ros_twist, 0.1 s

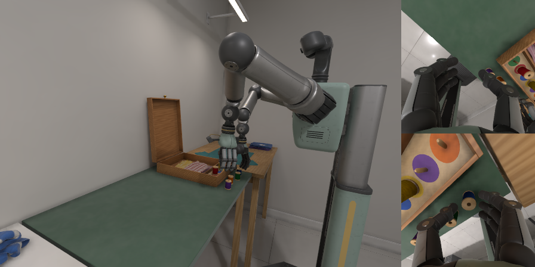R 403 -95 58, 0 1 -100, -56 -83 0, 40, tips 0 -29 145, 23 28 147, 0 29 147, -23 28 147. L 382 239 162, 4 3 -100, 67 -74 0, 40, tips 0 29 145, 23 -27 146, 0 -28 146, -23 -28 147. Base. Camera 101 1031 437, 45 -88 -16, -88 -46 5

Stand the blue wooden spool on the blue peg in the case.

right_twist: {linear: {x: -0.001, y: -0.008, z: -0.032}, angular: {x: 0.00, y: 0.00, z: 0.00}}
right_gripper: {position: 0.040}
right_thumb: {thumb_x: 0.000, thumb_y: 0.000, thumb_z: 0.000}
right_index: {index_x: 0.000, index_y: 0.000, index_z: 0.000}
right_middle: {middle_x: 0.000, middle_y: 0.000, middle_z: 0.000}
right_ring: {ring_x: 0.000, ring_y: 0.000, ring_z: 0.000}
left_twist: {linear: {x: 0.000, y: 0.000, z: 0.000}, angular: {x: 0.00, y: 0.00, z: 0.00}}
left_gripper: {position: 0.040}
left_thumb: {thumb_x: 0.000, thumb_y: 0.000, thumb_z: 0.000}
left_index: {index_x: 0.000, index_y: 0.000, index_z: 0.000}
left_middle: {middle_x: 0.000, middle_y: 0.000, middle_z: 0.000}
left_ring: {ring_x: 0.000, ring_y: 0.000, ring_z: 0.000}
cmd_vel: {linear: {x: 0.000, y: 0.000}, angular: {z: 0.00}}
